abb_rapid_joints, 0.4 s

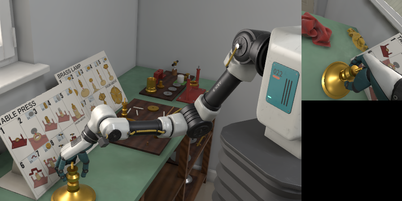R joints 8 25 91 18 -63 12, 491 -404 96, 0 -1 -100, 98 -18 0, 46, tips 15 17 125, 24 78 126, 6 77 125, -10 40 65, -22 39 58. Torso joints 443. Base. Camera 737 586 834, -42 -81 -41, -90 44 5
MoveAbsJ [8.4,25.3,90.8,17.5,-62.9,11.8], vmax, fine, tool0;
g_MoveTo 46.0;
Set_thumb [15.4,16.6,124.6];
Set_index [23.9,77.9,125.6];
Set_middle [5.9,77.4,125.5];
Set_ring [-9.9,39.9,65.5];
Set_little [-21.8,39.5,57.9];
Set_torso [442.9];
Set_base [0.0,0.0,0.0];

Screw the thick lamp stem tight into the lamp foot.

MoveAbsJ [14.8,34.2,81.9,54.8,-67.8,-37.3], vmax, fine, tool0;
g_MoveTo 45.0;
Set_index [23.9,76.5,125.5];
Set_middle [6.9,76.6,125.5];
Set_ring [-9.8,40.1,65.6];
Set_little [-21.2,39.5,58.7];
